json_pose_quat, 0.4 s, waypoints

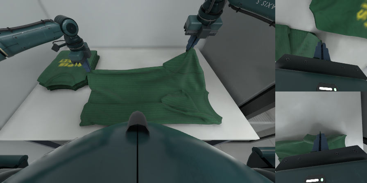R 553 -238 1036, 26 -1 -97, -5 -100 0, 4. L 541 266 916, 2 0 -100, 100 -2 2, 3. Base. Head 0 52. Camera 104 0 1278, 62 0 -79, 0 -100 0
{"right": {"position": [0.553, -0.238, 1.036], "rotation": [0.003, 0.991, -0.025, 0.129], "gripper": 0.004}, "left": {"position": [0.541, 0.266, 0.916], "rotation": [0.008, 0.713, 0.701, 0.005], "gripper": 0.003}, "base": [0.000, 0.000, 0.000], "head": [-0.001, 0.908]}

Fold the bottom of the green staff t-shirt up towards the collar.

{"right": {"position": [0.546, -0.240, 1.012], "rotation": [0.004, 0.992, -0.025, 0.125], "gripper": 0.000}, "left": {"position": [0.540, 0.266, 0.899], "rotation": [0.024, 0.713, 0.701, 0.022], "gripper": 0.002}, "head": [-0.001, 0.907]}
